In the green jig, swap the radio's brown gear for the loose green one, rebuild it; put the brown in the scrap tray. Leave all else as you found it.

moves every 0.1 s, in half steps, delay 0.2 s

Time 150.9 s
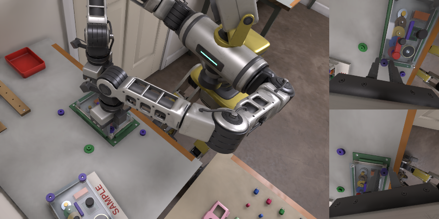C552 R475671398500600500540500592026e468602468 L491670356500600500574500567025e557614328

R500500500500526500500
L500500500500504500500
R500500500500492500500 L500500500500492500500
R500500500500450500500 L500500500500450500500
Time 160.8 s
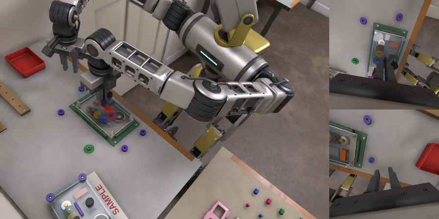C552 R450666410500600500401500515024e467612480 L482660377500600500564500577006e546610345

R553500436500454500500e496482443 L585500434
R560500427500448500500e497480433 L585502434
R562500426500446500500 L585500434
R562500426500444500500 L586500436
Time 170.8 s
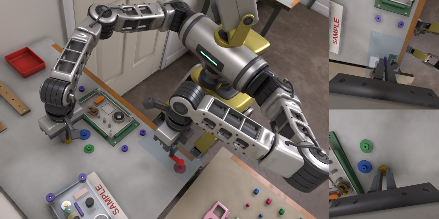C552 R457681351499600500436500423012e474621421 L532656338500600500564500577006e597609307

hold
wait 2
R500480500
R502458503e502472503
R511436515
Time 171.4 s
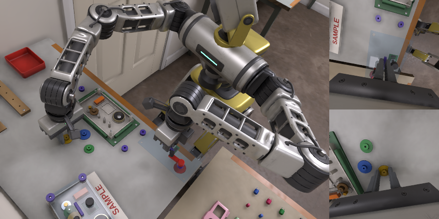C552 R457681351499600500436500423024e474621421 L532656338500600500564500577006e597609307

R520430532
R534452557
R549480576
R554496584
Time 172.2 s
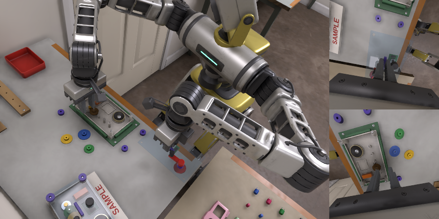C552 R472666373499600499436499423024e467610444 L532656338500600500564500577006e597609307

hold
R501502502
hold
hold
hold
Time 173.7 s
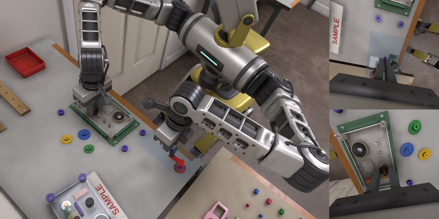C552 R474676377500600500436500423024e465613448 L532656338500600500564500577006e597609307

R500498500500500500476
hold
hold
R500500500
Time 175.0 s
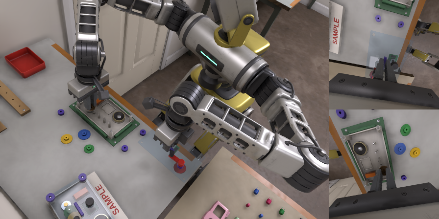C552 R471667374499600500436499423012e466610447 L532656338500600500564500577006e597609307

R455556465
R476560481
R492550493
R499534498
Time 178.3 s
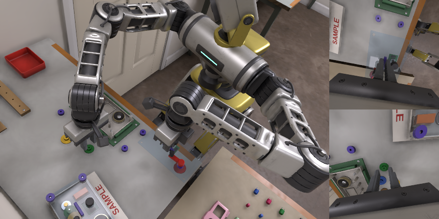C552 R476674344499600500436500423024e479615416 L532656338500600500564500577006e597609307

R498534501
R500526500
R500516500
hold
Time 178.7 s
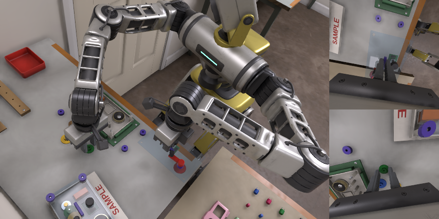C552 R476679344500600500436500423024e478618416 L532656338500600500564500577006e597609307

hold
R500498500500500500476
hold
hold
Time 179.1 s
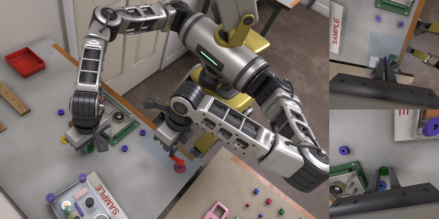C552 R476681344499600500436500423024e478619416 L532656338500600500564500577006e597609307

hold
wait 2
R500484500
R499464503
R498440513
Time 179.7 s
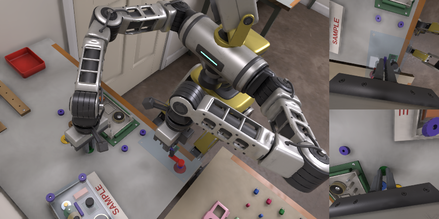C552 R475681344499600500436500423011e478619416 L532656338500600500564500577006e597609307

R497432527
R494448551
R491476578
R487494592
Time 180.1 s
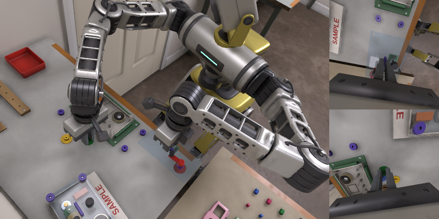C552 R475669347499600500436499423011e477613419 L532656338500600500564500577006e597609307

R488498594e466488590
R489502591e474490588
R491506585
R491512562
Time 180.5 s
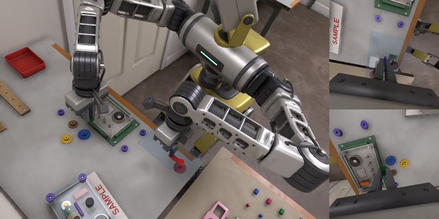C552 R473666365499600499436499423011e469609437 L532656338500600500564500577006e597609307

R495518537
R498514517
hold
hold
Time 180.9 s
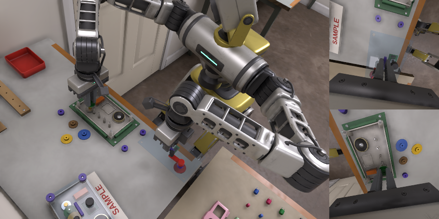C552 R471668379499600500436499423011e466610451 L532656338500600500564500577006e597609307

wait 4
R502500499
R504502495
R508504493
R508504493
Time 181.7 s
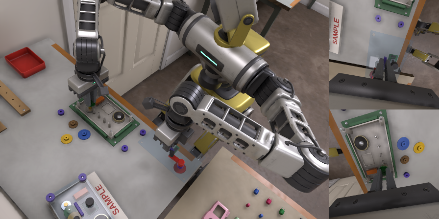C552 R471669379499600500436500423011e465610451 L532656338500600500564500577006e597609307

R508504493
R508502493
R506504494
R506504494
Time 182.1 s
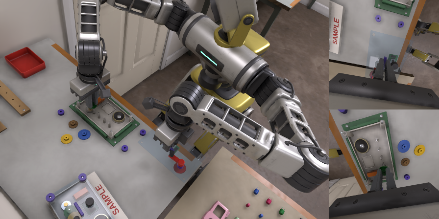C552 R473670378499600500436500423011e466610450 L532656338500600500564500577006e597609307

R504506495
R503508498
R500510500
R500512500
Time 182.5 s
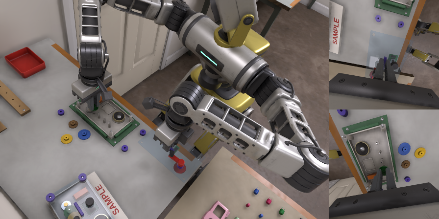C552 R474671377499600500436500423011e466611448 L532656338500600500564500577006e597609307

R500512500
R501510502
R500510500
R500510500
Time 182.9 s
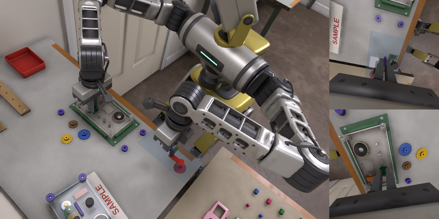C552 R474673377499600500436500423011e466612448 L532656338500600500564500577006e597609307

R500510500
R500510500
R500508500
hold
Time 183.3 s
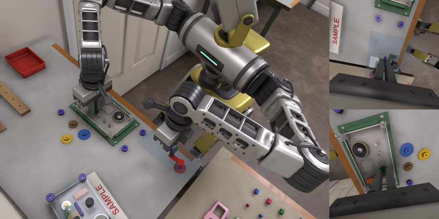C552 R474675377499600500436500423011e465613448 L532656338500600500564500577006e597609307

R500500500
hold
hold
R500500500500500500513
hold
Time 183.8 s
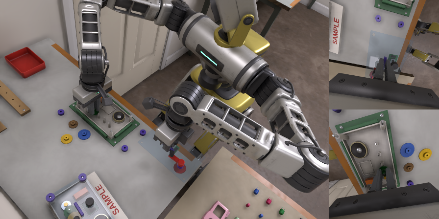C552 R474677377499600500436500423011e465613448 L532656338500600500564500577006e597609307

hold
hold
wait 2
R500480500
R498458497
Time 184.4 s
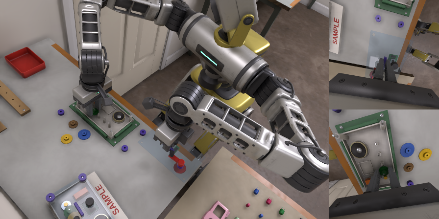C552 R474677377499600500436500423024e465613448 L532656338500600500564500577006e597609307

R483450473
R466458448
R455476427 L500500500
R447494417e527504416
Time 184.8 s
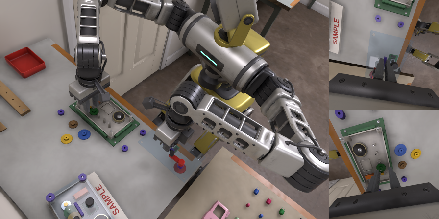C552 R472668373499600500436500423024e466611446 L532656338500600500564500577006e597609307

R446512416
R451524424
R468536451
R485538477
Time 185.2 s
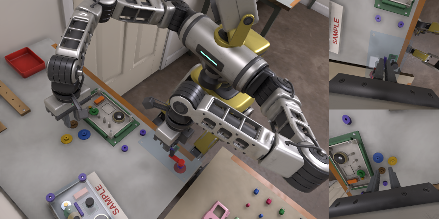C552 R461668356500600500436500423024e472612429 L532656338500600500564500577006e597609307

R493526492
hold
hold
hold
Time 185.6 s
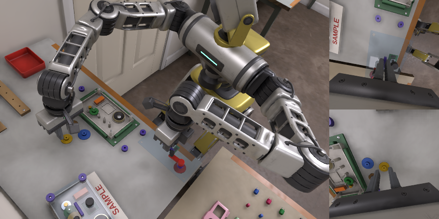C552 R457674351500600500436500423024e475617421 L532656338500600500564500577006e597609307

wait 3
R500516500
R500530500
R498534501
R498526501
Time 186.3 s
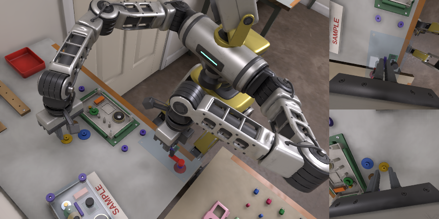C552 R458675351499600500436499423024e475618421 L532656338500600500564500577006e597609307

R500516500
hold
hold
R500498500500500500476
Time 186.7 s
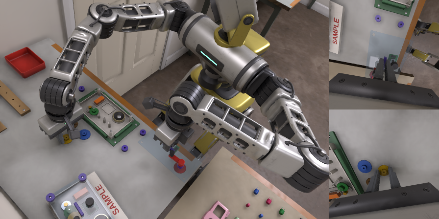C552 R457681351499600500436500423024e474620421 L532656338500600500564500577006e597609307

hold
hold
hold
hold
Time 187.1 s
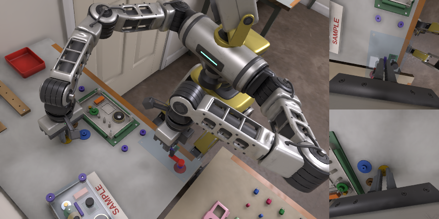C552 R457681351499600500436500423012e474620421 L532656338500600500564500577006e597609307

hold
R500480500
R504458503
R512436514
R523430533
R538452556
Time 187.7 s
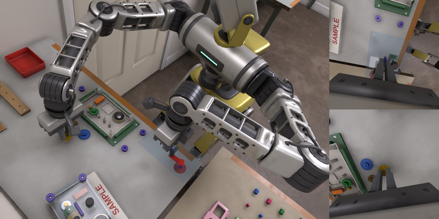C552 R458675352499600500436500423012e474618422 L532656338500600500564500577006e597609307

R554482575
R559498584501500497500e473480584
R557504581e480484575
R545512560
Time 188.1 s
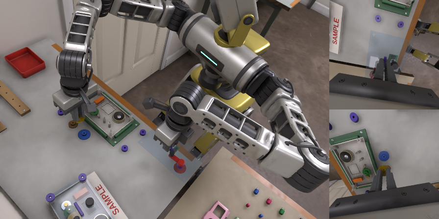C552 R467666364499600499436499423012e469611435 L532656338500600500564500577006e597609307

R528520537
R512516516
R505506504
hold
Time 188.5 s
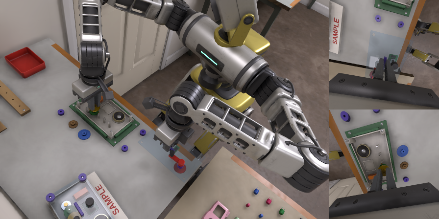C552 R475669376500600500436500423012e466609447 L532656338500600500564500577006e597609307

R500500500
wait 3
R502502499
R504502495
R508504493
R508504493
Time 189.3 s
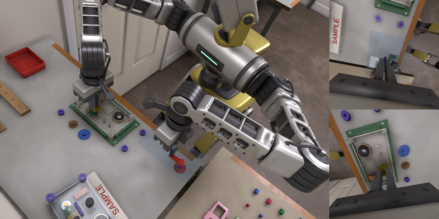C552 R475669376500600500436500423012e466610447 L532656338500600500564500577006e597609307

R508502493
R508502493
R508504493
R506504494
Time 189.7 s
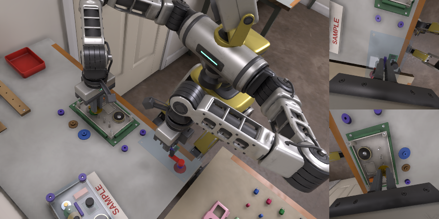C552 R477670374500600500436500423012e466610446 L532656338500600500564500577006e597609307

R505506497
R503508498
R502512499
R500512500
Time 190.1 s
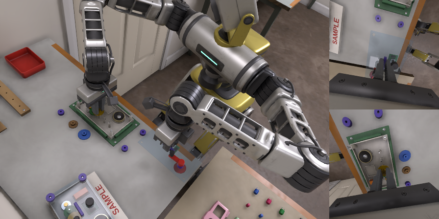C552 R478671373500600500436500423012e467610444 L532656338500600500564500577006e597609307

R500510500
R500510500
R500510500
R500510500
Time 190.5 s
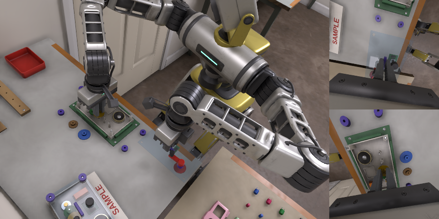C552 R479673373500600500436500423012e466611444 L532656338500600500564500577006e597609307

R500508500
hold
hold
hold
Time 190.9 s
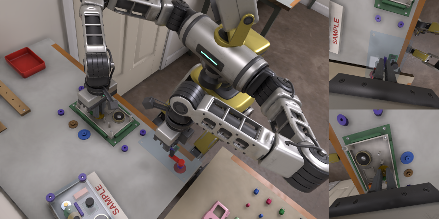C552 R479675373500600500436500423012e466612444 L532656338500600500564500577006e597609307

R500500500500500500512
hold
hold
hold
hold
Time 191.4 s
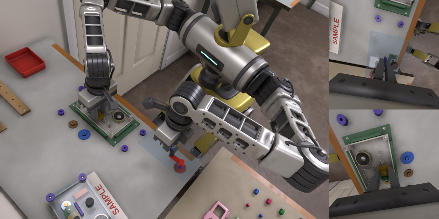C552 R479675373500600500436500423024e466612444 L532656338500600500564500577006e597609307

hold
R500480500
R497462495
R484456472
R471466445
R463492429
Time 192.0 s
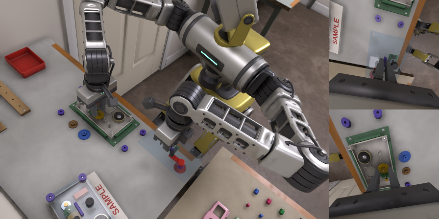C552 R478670372500600500436500423024e467611444 L532656338500600500564500577006e597609307

R463518429
R475534452
R488536479
R494524494
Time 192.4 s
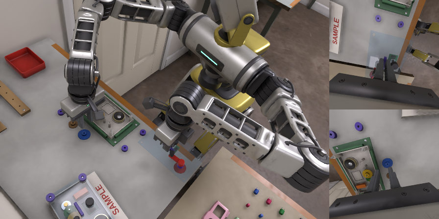C552 R471670358501600500436501423024e471612431 L532656338500600500564500577006e597609307

hold
R500502500
hold
hold
hold
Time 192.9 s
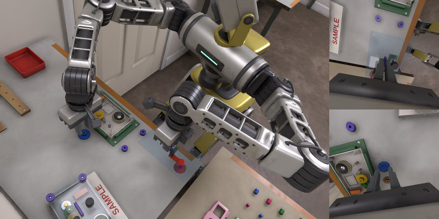C552 R470674356500600500436500423024e471615429 L532656338500600500564500577006e597609307

hold
R500516500
R500530500
R500534500
R500526500e501504497
R500514500
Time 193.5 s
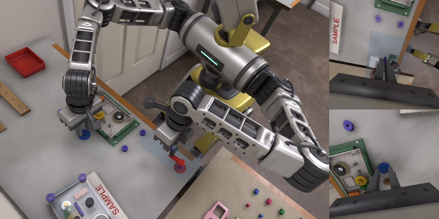C552 R470677357500600500436500423024e471616428 L532656338500600500564500577006e597609307

R500504500
hold
R500500500500500500476
hold
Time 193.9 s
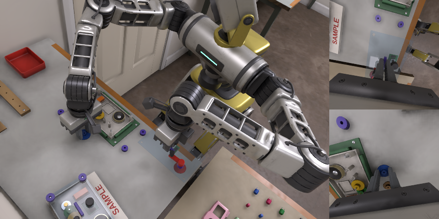C552 R470681357500600500436500423024e471617428 L532656338500600500564500577006e597609307

hold
hold
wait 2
R500480500
R501458502
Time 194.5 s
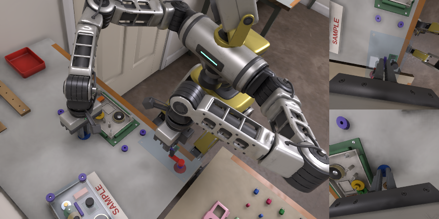C552 R470681357500600500436500423012e471617428 L532656338500600500564500577006e597609307

R509436516
R520430532
R536452556
R545484569
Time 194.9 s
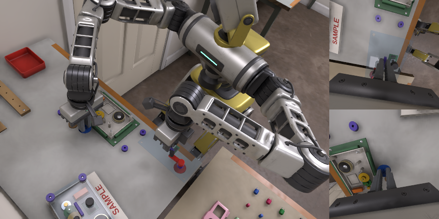C552 R471671359500600500436500423012e471613430 L532656338500600500564500577006e597609307

R538510556
R525518536
R512516518
hold
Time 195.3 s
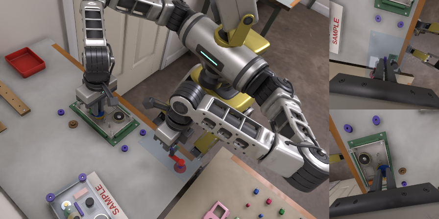C552 R479668371500600500436499423012e468609441 L532656338500600500564500577006e597609307

hold
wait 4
R501500497
R504502495
R508504493
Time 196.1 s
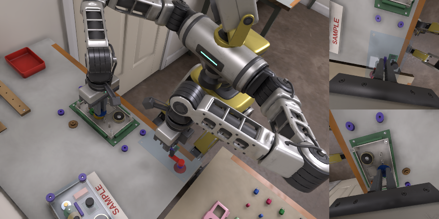C552 R480669372500600500436500423012e467610443 L532656338500600500564500577006e597609307

R509504492
R508502493
R508502493
R508504493
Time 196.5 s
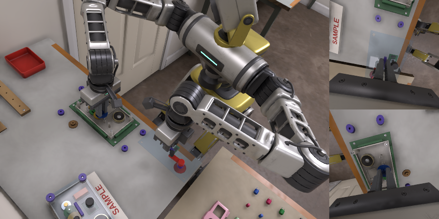C552 R481670371500600500436500423012e468610441 L532656338500600500564500577006e597609307

R508504493
R507506496
R505508497
R502510499
